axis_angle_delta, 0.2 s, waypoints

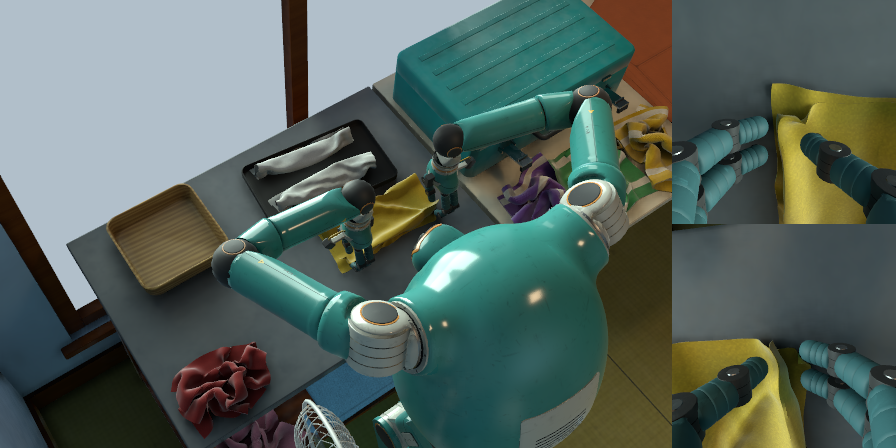R 372 -183 816, -3 1 -100, -100 2 3, 22, tips 0 -20 145, 12 19 146, -12 20 147. L 354 62 817, -2 1 -100, 100 -2 -2, 22, tips 0 20 145, 12 -19 146, -12 -19 147. Base. Camera -393 620 2466, 43 -29 -85, -53 -85 2

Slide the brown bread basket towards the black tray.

right position: -0.6 0.5 4.5; rotation: 0.24 -0.87 -0.43 0.6; gripper: 2.2; thumb: 0.0 0.0 0.0; index: 0.0 0.0 0.0; middle: 0.0 0.0 0.0
left position: 0.1 0.6 4.5; rotation: -0.12 0.97 0.21 0.8; thumb: 0.0 -0.1 0.0; index: 0.0 0.0 0.0; middle: 0.0 0.0 0.0
base: 0.0 0.0 0.0
